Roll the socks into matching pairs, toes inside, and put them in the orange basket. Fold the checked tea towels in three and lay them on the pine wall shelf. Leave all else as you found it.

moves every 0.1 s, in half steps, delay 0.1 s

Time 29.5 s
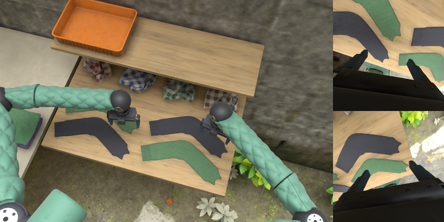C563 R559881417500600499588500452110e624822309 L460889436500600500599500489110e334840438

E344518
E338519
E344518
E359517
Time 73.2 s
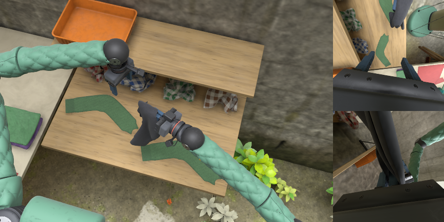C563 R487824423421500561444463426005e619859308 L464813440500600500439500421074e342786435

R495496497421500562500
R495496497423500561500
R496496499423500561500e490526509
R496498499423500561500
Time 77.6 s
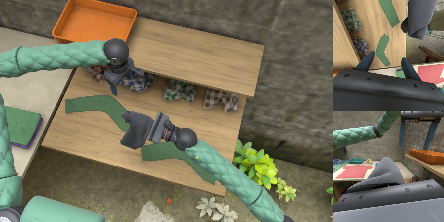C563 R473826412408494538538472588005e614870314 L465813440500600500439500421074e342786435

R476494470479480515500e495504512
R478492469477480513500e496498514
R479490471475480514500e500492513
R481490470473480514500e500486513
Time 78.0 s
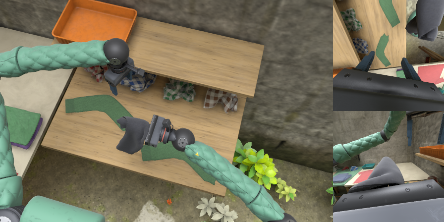C563 R469825406404489527528489595005e614868315 L465813440500600500439500421074e342786435

R484488474471480513500e504478511
R486486475469482514500e505470511
R489484478469484514500e507462510
R492482480466484512500e512454507
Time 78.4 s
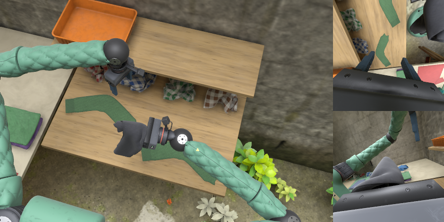C563 R466823401403484517515512598005e616862317 L465813440500600500439500421074e342786435

R495482483466486511500e511450507
R498482486467488510500e508450506
R500482492469490509500e511446503
R501482496471492507500e509444503
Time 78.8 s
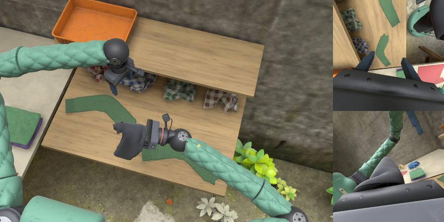C563 R466820399403480512505534594005e618851317 L465813440500600500439500421074e342786435

R501484498475494506500e509450501
R504482499476496505500e506452500
R505482503478498505500e506446500
R505484503478500505500e506448498
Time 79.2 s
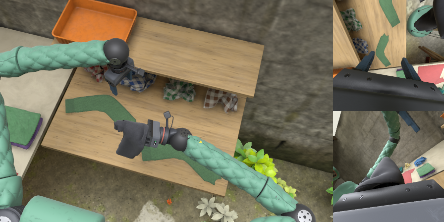C563 R467817398403477513498553585005e620840316 L465813440500600500439500421074e342786435

R506486505481500506500e504456499
R506486506483502505500e502456499
R507488508482502503500e500460500
R507488508484504503500e503464497
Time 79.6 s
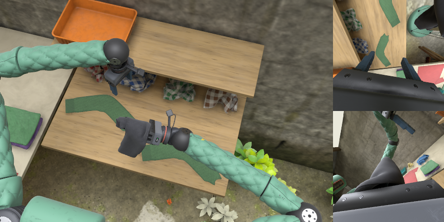C563 R469814400404475517497564577005e622829315 L465813440500600500439500421074e342786435

R509486508487504504500e501462498 Le507504504
R509490510487504504500e499464498
R510488512487504504500e499468498
R507490510488504502500e499468498
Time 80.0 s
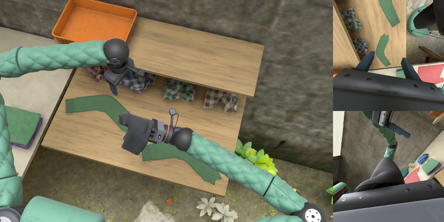C563 R472812402406475522497572570005e622821313 L465813440500600500439500421074e342786435

R507492510490504503500e500472500
R507492508490504503500e500480500
R509492508490504503500e496478501
R507494508492506502500e498482501
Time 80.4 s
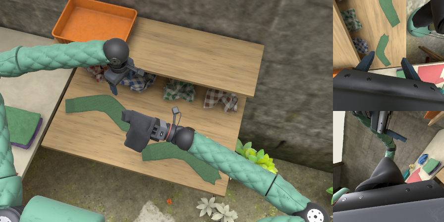C563 R474811405407474526497576565005e623816311 L465813440500600500439500421074e342786435

R507494508494504502500e500484500
R504494507496504501500e499484502
R504496505496504501500
R501496502496502501500
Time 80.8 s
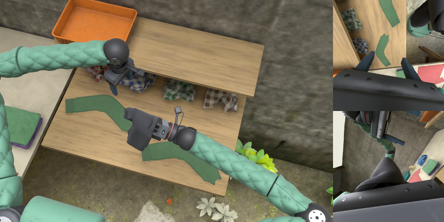C563 R476811406408474529498579562005e623812310 L465813440500600500439500421074e342786435

R500496500
hold
hold
hold
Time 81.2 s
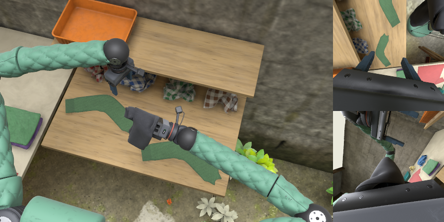C563 R477810407408474531498579561005e623812309 L465813440500600500439500421074e342786435

hold
R496498499
R492498500
hold
hold
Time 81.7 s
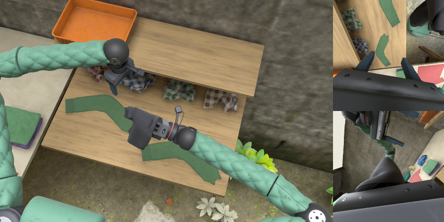C563 R476810407408474531498580561005e623812310 L465813440500600500439500421074e342786435

hold
hold
hold
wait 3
R496502501492502500500
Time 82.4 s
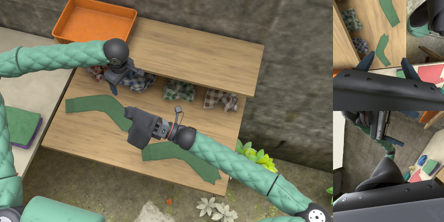C563 R476810407408474531498580561005e623812310 L465813440500600500439500421074e342786435

R497506505482502503500
R500510506473504508500e499500504
R503514510466504511500e501502502
R503518510461504510500e499506502
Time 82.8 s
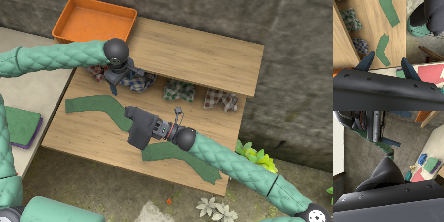C563 R477812409410475535496586551005e623812309 L465813440500600500439500421074e342786435

R504520511461504510500e501508502
R504518511461504510500e501506502
R503516510461504510500e499504502
R501516510463506509500e497502505
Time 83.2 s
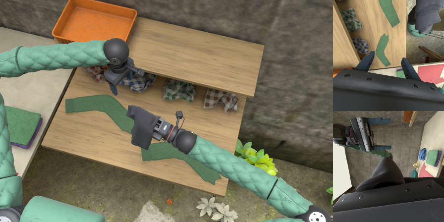C563 R478816411412480544491596526005e623814308 L465813440500600500439500421074e342786435

R501516510461506510500e499504504
R500516508461504510500e499500504
R502516508461504510500e497500505
R500518508461504510500e498500507
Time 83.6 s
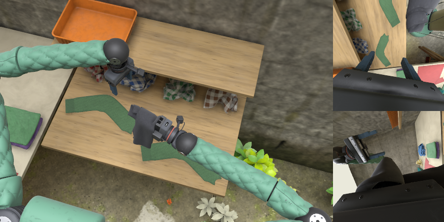C563 R479820414415487551484599499005e624815307 L465813440500600500439500421074e342786435

R500514508462504512500e497500509
R500514508465506515500e499498509
R502512508466508519500
R502510508467508521500
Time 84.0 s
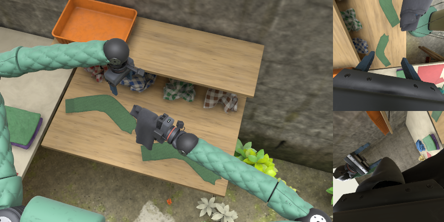C563 R481824416417494555477594476005e624815306 L465813440500600500439500421074e342786435

R502510508468506520500
R502512508469506522500
R503510510467508523500
R502510508467508523500
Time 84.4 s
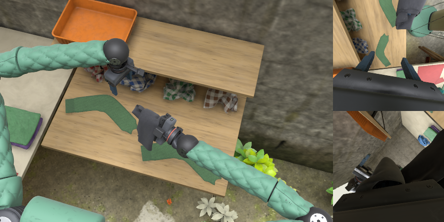C563 R483827418421496561460580455005e623812306 L464813440500600500439500421074e342786435

R504510507469508522500
R504510507469508522500
R504510507467506523500
R504510507469506522500e497500511
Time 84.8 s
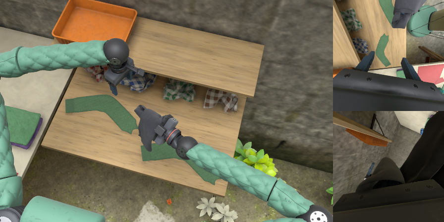C563 R484830420425498566446559441005e623808307 L465813440500600500439500421074e342786435

R506510506467508523500e497496509
R506508506469508522500e497496509
R504510505469508522500e499500509
R504510505470506524500e500502508
